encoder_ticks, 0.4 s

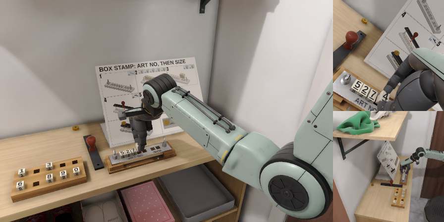R joints -40 6 99 -13 -69 21, 511 332 66, 2 1 -100, 94 35 2, 8, tips 19 36 148, 21 72 150, 8 54 76, -13 52 67. Torso joints 731. Camera -139 291 508, 89 -6 -45, -6 -100 3
1592,2111,3174,1902,1268,2283,8,19,36,148,21,72,150,8,54,76,-13,52,67,731

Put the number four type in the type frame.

1591,2111,3170,1900,1272,2286,0,20,47,146,23,60,147,8,54,76,-13,52,67,731
